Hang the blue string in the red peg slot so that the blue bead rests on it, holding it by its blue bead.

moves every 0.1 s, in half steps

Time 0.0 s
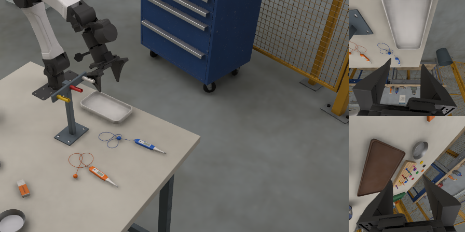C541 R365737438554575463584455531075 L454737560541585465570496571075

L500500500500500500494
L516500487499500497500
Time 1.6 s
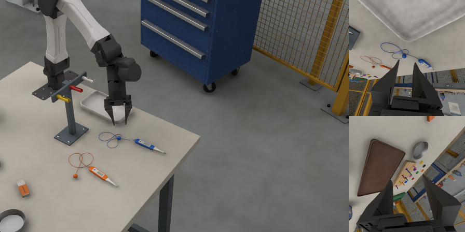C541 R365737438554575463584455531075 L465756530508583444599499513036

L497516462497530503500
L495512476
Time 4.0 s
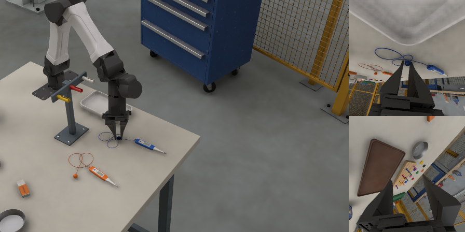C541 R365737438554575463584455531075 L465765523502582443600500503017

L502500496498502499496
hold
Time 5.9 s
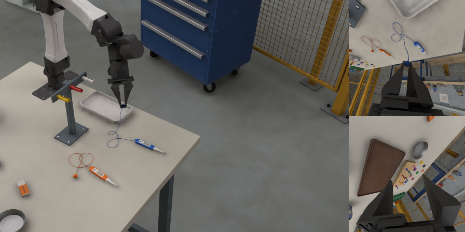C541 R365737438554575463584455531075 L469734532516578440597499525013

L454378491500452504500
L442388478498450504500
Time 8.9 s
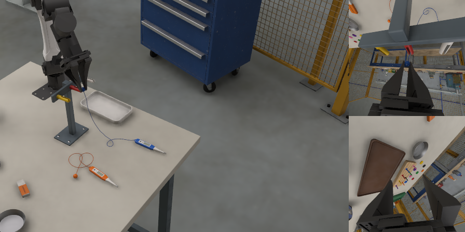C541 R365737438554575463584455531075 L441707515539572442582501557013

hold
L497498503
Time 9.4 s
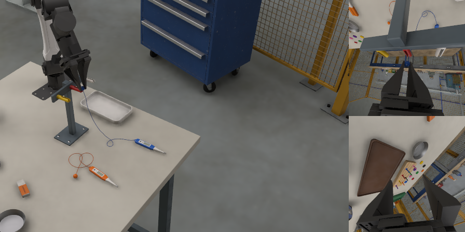C541 R365737438554575463584455531075 L440708517539572442583501556013

L492502510498498499500
L486504518500496500500
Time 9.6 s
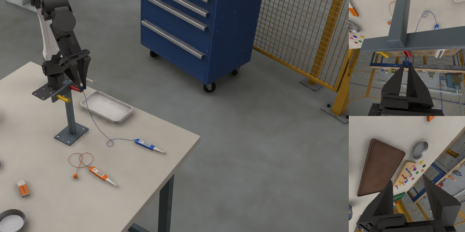C541 R365737438554575463584455531075 L440708517539572442583500556013

L487504521502496501500
L484504522
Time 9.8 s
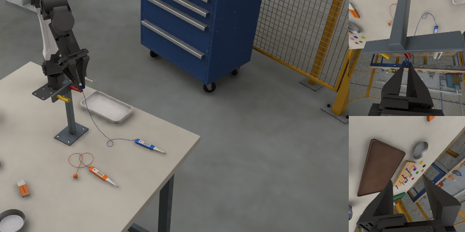C541 R365737438554575463584455531075 L439708518539571442583501556013

L483506519
L484508517502496501500
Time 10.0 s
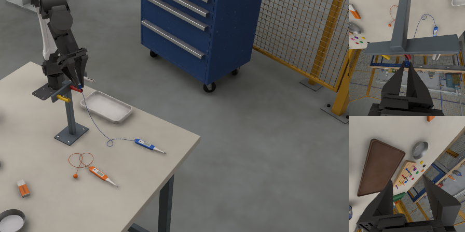C541 R365737438554575463584455531075 L437709519539572442583501556013

L487508514500496500500
L492506514
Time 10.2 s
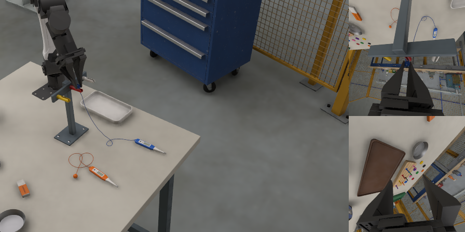C541 R365737438554575463584455531075 L436709520539572442583500556013

L495504511
hold
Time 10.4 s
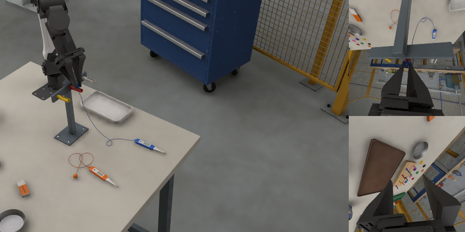C541 R365737438554575463584455531075 L435710521539572442583501556013

hold
hold
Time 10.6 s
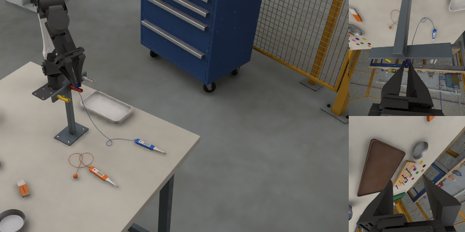C541 R365737438554575463584455531075 L435710521539572442582501557013

L501500503500498500510
L501500503500498500507
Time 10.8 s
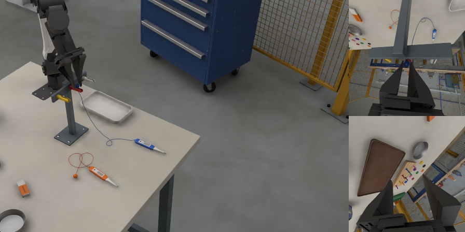C541 R365737438554575463584455531075 L435710521539572442582501557023

L501500503500498500512
L495492511502498501500
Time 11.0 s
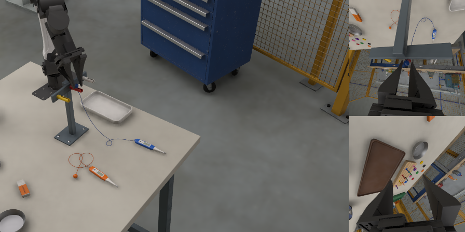C541 R365737438554575463584455531075 L435710521539572442582501557031

L490480524507496503515
L478464543
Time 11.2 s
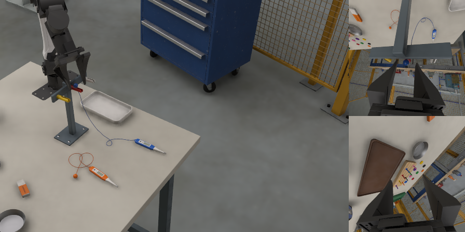C541 R365737438554575463584455531075 L435709522539572442583501557046

L465450563508494501510
L455450576
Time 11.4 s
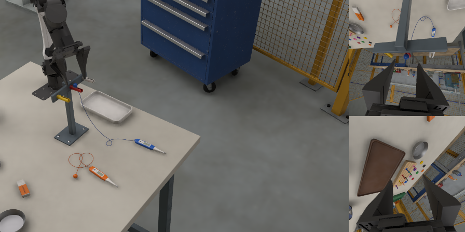C541 R365737438554575463584455531075 L433704524539571442582501557056

L452456584508494501500
L457466577506494500500
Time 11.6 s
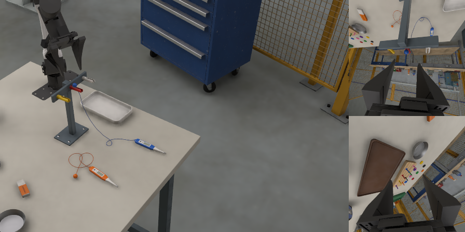C541 R365737438554575463584455531075 L430699528540571441583500556056

L463474567504496502500
L475484550502498501500
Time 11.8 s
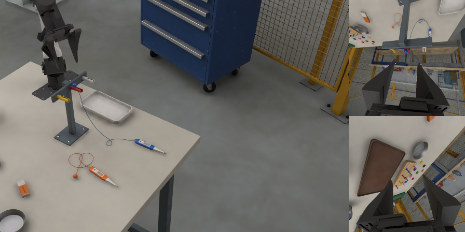C541 R365737438554575463584455531075 L426697533540571442583500556056

L486492533
hold
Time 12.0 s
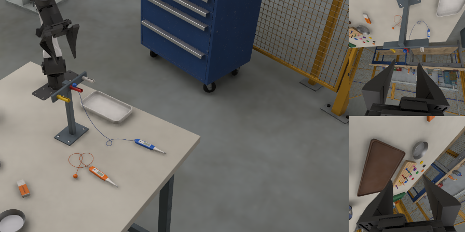C541 R365737438554575463584455531075 L425695536540571441583501556056

hold
hold
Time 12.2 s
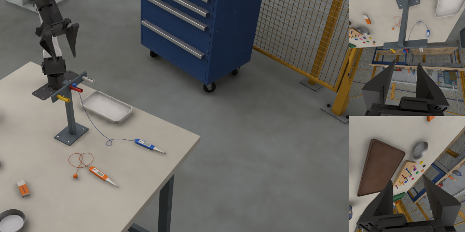C541 R365737438554575463584455531075 L425696536539571442583500556056

hold
hold
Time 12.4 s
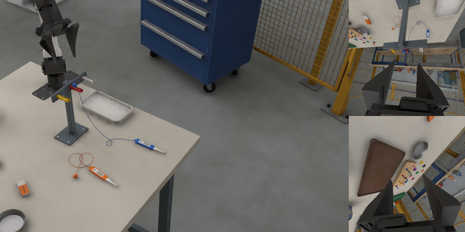C541 R365737438554575463584455531075 L425696536539571442583500556056

hold
hold
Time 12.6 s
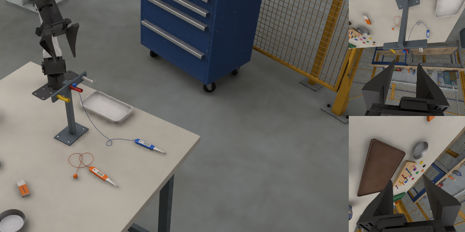C541 R365737438554575463584455531075 L425696536539571442583500556056

hold
hold
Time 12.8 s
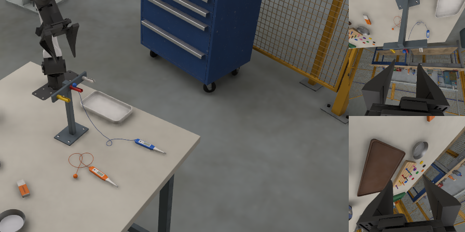C541 R365737438554575463584455531075 L425696536539571442583500556056

done
